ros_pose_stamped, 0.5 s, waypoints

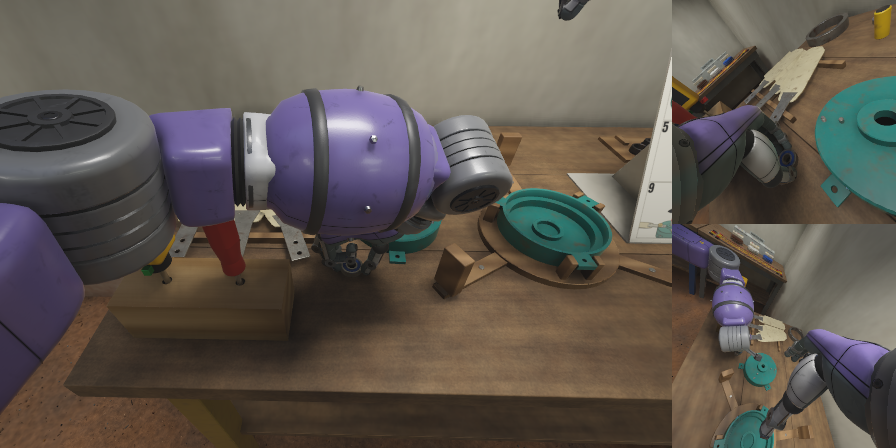R 462 -330 320, 0 0 -100, 61 79 0, 96, tips 15 -12 123, 21 106 124, 4 106 125, -13 107 122. L 493 -93 14, 0 0 -100, -50 -87 0, 25, tips 15 -25 124, 23 -65 125, 6 -65 125, -10 -41 59. Base. Head -11 43. Camera 202 -16 375, 71 -14 -69, -19 -98 0
right_pose: {position: {x: 0.4618, y: -0.3302, z: 0.3203}, orientation: {x: 0.322, y: 0.947, z: 0.002, w: 0.001}}
right_gripper: {position: 0.0960}
right_thumb: {thumb_x: 0.0149, thumb_y: -0.0120, thumb_z: 0.1231}
right_index: {index_x: 0.0211, index_y: 0.1056, index_z: 0.1242}
right_middle: {middle_x: 0.0039, middle_y: 0.1063, middle_z: 0.1253}
right_ring: {ring_x: -0.0125, ring_y: 0.1067, ring_z: 0.1216}
left_pose: {position: {x: 0.4932, y: -0.0932, z: 0.0143}, orientation: {x: 0.966, y: -0.257, z: 0.003, w: 0.001}}
left_gripper: {position: 0.0248}
left_thumb: {thumb_x: 0.0150, thumb_y: -0.0251, thumb_z: 0.1241}
left_index: {index_x: 0.0233, index_y: -0.0648, index_z: 0.1250}
left_middle: {middle_x: 0.0064, middle_y: -0.0648, middle_z: 0.1246}
left_ring: {ring_x: -0.0098, ring_y: -0.0408, ring_z: 0.0591}
base: {forward: 0.0000, left: 0.0000, turn_left: 0.000}
head: {pan: -0.189, tilt: 0.757}

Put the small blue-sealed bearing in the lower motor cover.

right_pose: {position: {x: 0.4625, y: -0.3300, z: 0.3198}, orientation: {x: 0.322, y: 0.947, z: 0.001, w: 0.001}}
left_pose: {position: {x: 0.4936, y: -0.0919, z: 0.0498}, orientation: {x: 0.966, y: -0.257, z: 0.001, w: -0.003}}
left_gripper: {position: 0.0096}
left_thumb: {thumb_x: 0.0166, thumb_y: -0.0397, thumb_z: 0.1204}
left_index: {index_x: 0.0225, index_y: -0.0599, index_z: 0.1239}
left_middle: {middle_x: 0.0063, middle_y: -0.0590, middle_z: 0.1226}
left_ring: {ring_x: -0.0098, ring_y: -0.0425, ring_z: 0.0558}
